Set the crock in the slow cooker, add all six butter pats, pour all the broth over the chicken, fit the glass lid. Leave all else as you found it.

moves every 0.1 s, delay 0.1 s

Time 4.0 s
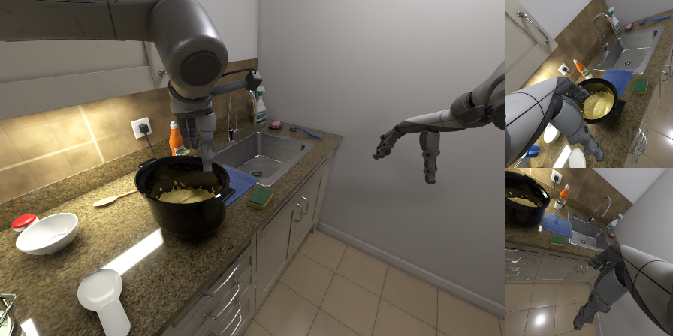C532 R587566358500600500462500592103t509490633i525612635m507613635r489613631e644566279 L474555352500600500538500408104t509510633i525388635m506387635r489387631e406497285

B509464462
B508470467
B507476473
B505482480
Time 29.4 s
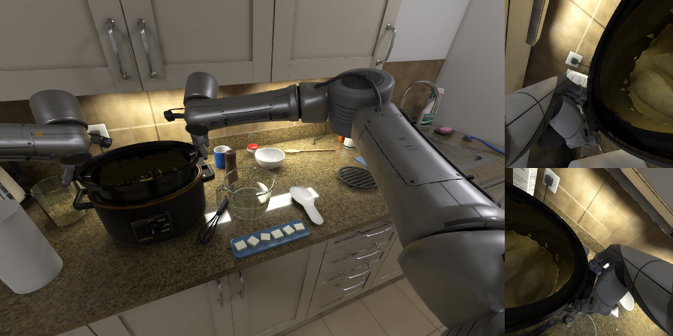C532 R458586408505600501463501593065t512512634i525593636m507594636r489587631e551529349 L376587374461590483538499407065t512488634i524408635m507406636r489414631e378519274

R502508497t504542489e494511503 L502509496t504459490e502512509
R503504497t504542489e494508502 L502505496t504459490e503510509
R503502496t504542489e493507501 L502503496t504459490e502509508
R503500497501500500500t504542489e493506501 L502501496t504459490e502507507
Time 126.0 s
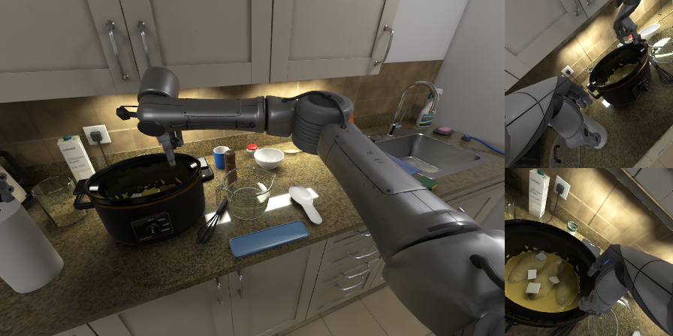C532 R444578391502600493472508596031t513518634i516584635m506547580r489543571e539536352 L387566323501599511511511401057t513486634i525413635m507413635r489412631e354514210

R553495491500505499500 L545499529506504500500t501497500m500504500r500504500
R554497492500505500500 L546499529505504500500t500500501i500500501m500500501
R554497491500505500500 L545499530506505500500t500492500i499505500m500503500e506497545
R554497490499505499500 L544500529506505500500t500499500i500501500m500501500e508498545
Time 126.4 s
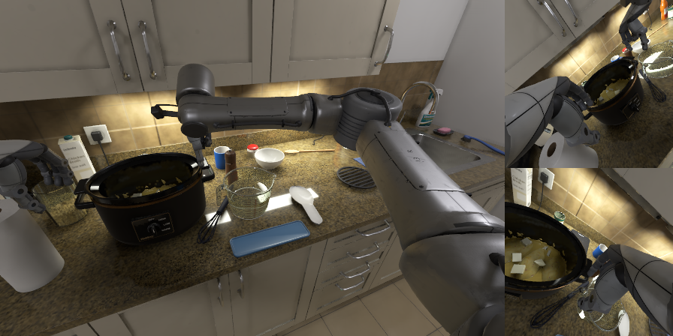C532 R467577387501600494479506598031t513518634i516584635m506547580r489543571e561535351 L407566337501598519504519402051t513483634i525416636m507416636r489416631e356513228

R553496490499505499500 L544501527506504499500t500496499i500503499m500502499e510502546
R552496490500505499500 L544504527506504499500t500502500i500498500m500499500
R552497490500505499500 L543506526506504500500t500501500m500499500
R553497490500505499500 L544508525506504500500
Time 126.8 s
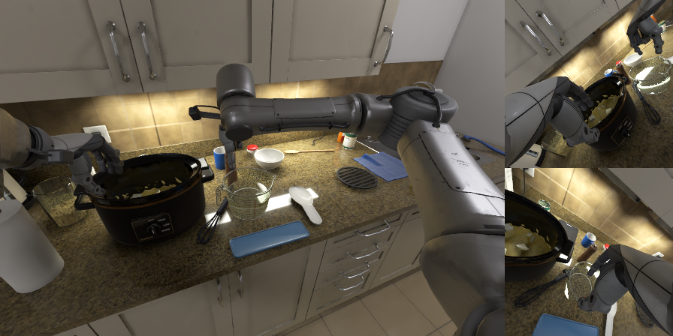C532 R489576383501600495487505599031t513518634i516584635m506547580r489543571e581534346 L426568350503596526498526404049t513482634i525417635m507416635r489416631e361515248

R553496490500505499500e544494480 L545510525506504500500e517515546
R552497490500505500500e543493477 L544513523506505500500e519517544
R552497489500505500500e542494474 L544514522506505499500e520521543
R552496489500505499500e540494471 L544514522506504499500e522523542
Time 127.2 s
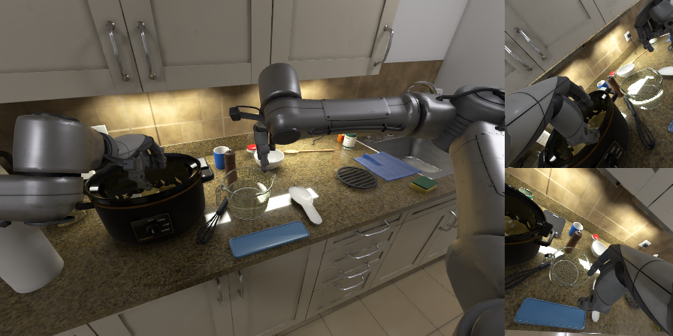C532 R512575379500600496494504600031t513518634i516584635m506547580r489543571e601531335 L446573361505594534492534406050t513482634i525416635m507416635r489416631e369521268

R551496490501505499500 L543515523506504500500e523526540
R550496490501505499500 L543516523506504500500e525527538
R550497490500505500500 L542517522506504499500e527527535
R550497489500505500500 L541518522506504499500e528528532
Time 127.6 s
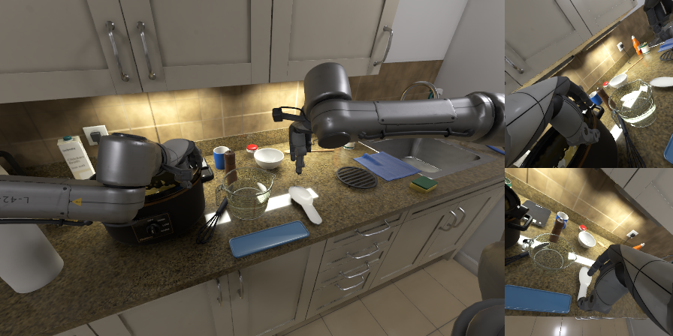C532 R534574375500600497502503600031t513518634i516584635m506547580r489543571e619528319 L465581372508591541486541410050t513482634i525416635m507416635r489416631e380531284

R550496489500505499500 L540520521505504500500e530530530
R550496489501505499500 L538522520505503500500e531529527
R550496489501505500500 L535524520505503500500
R550496489501505500500 L529526517504503500500
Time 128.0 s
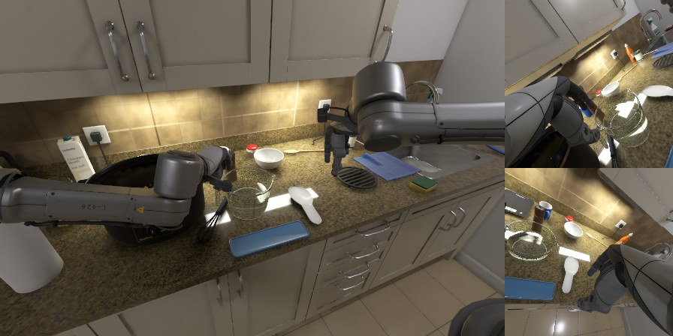C532 R557573371500600498509502600031t513518634i516584635m506547580r489543571e631524297 L483590382510588546481547414050t513482634i525416635m507416635r489416631e394543296

R549496490501505500500 L522527513
R548496489500505500500 L513524509502501499500e515525510
R548496489500505499500 L506520506e510520505
R543497491501504499500 L502515503e506514502
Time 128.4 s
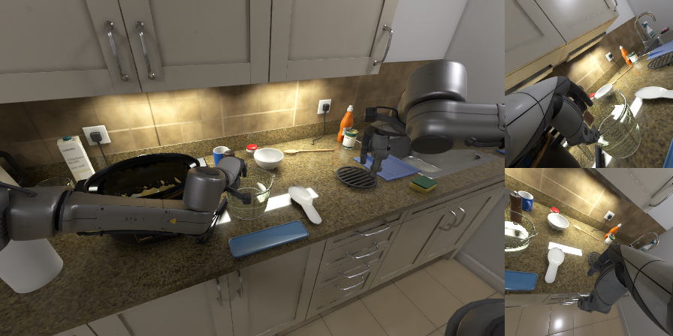C532 R579571367500600499517501599031t513518634i516584635m506547580r489543571e637519276 L490601387511587548480549415050t513482634i525416635m507416635r489416631e401554301

R536497492501503500500 L500510501
R525498494500503500500
R515498496
R507498498
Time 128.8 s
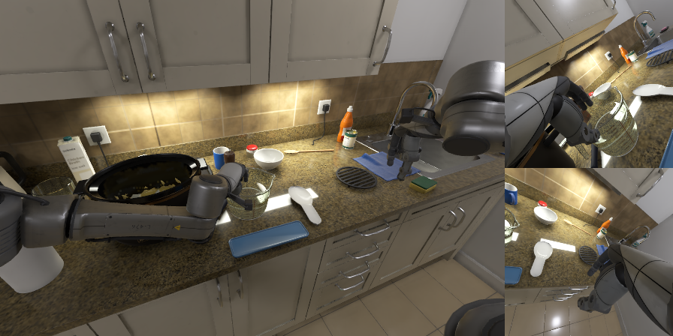C532 R591571365499600499520501598031t513518634i516584635m506547580r489543571e638518266 L490604388511587548480550415050t513482634i525416635m507416635r489416631e401557301

hold
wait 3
R499499498
R498499499 L499499498
R496500499 L498499498
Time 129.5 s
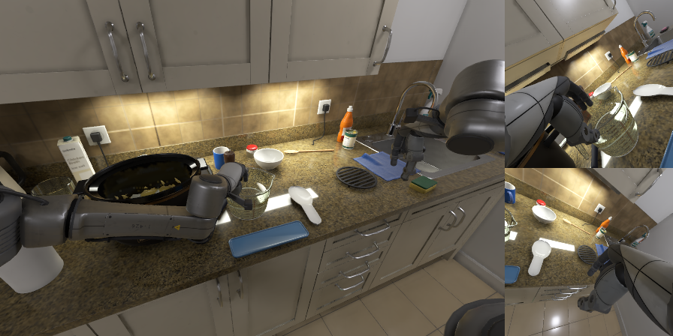C532 R591571365500600499520501598031t513518634i516584635m506547580r489543571e638517265 L490604388511587548480550415050t513482634i525416635m507416635r489416631e401557301

hold
hold
hold
L500508500t500498500i500503500m500503500r500502500
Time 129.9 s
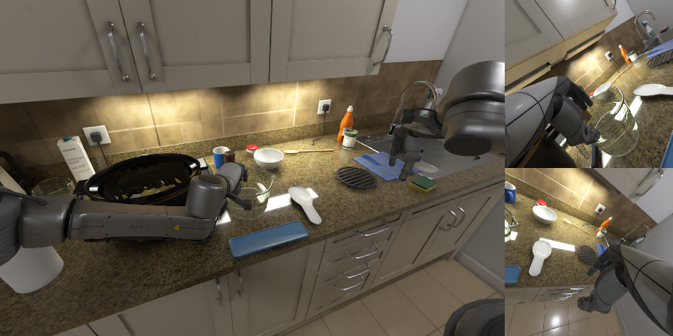C532 R590571365500600499520501598031t513518634i516584635m506547580r489543571e638517266 L490604388511587548480550415050t513482634i525416635m507416635r489416631e401557301

L500517502500499500500t500493500m500502500
L499522503t500499500i500501500m500501500
L499523503501499500500t500495500i500503500m500502500e508519502
L500524502t500502500i501500500m500501500
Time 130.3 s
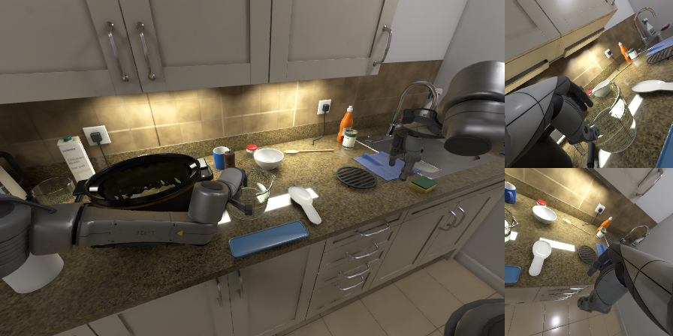C532 R590571365500600499520501598031t513518634i516584635m506547580r489543571e638518266 L490612389511587548481549415044t514479634i525419635m507418635r489418631e403564301

L500523502
L500523502i500499500
L500521502
L500517502e507512500
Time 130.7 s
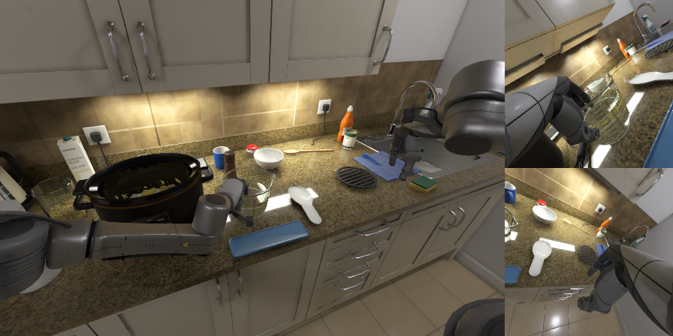C532 R590571365500600499520501598031t513518634i516584635m506547580r489543571e638518266 L490623391511587549481550415044t514480634i525419635m506419635r489418631e405573300

L500513501
L500509500
L499505499
L499501499
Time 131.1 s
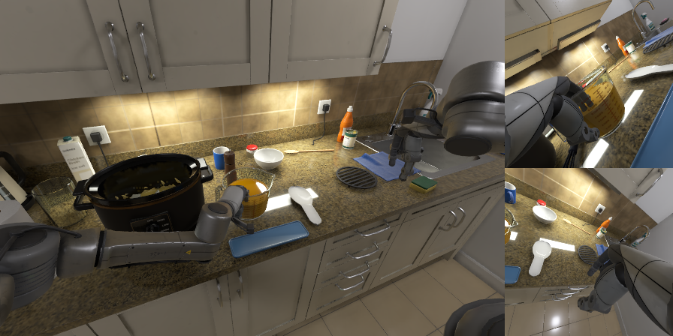C532 R590571365500600499520501598031t513518634i516584635m506547580r489543571e638517266 L491629392511587549481550415045t514480634i525419635m506419635r489418631e407576300

hold
hold
Lt500497500i500503500m500503500r500504500
Lt501495500i500505500m500505500r500505500
Li500505500m500505500r500505500
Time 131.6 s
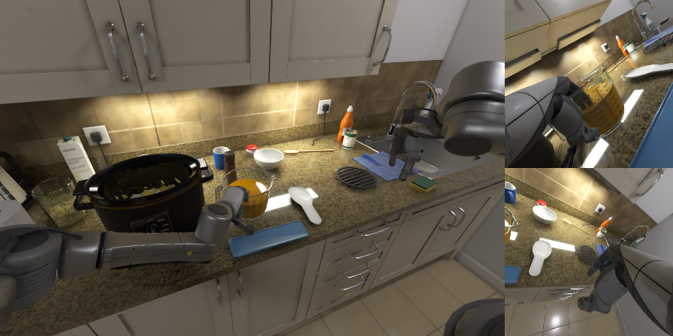C532 R590571365500600499520501598031t513518634i516584635m506547580r489543571e638517266 L491629392511587549481550415039t514477634i525422635m506422635r489421631e407576300

Lt501496500i500505500m500505500r500505500
Lt500497500i500505500m500505500r500505500
Lt500497500i500505500m500505500r500505500
Lt501497500i500505500m500505500r500505500
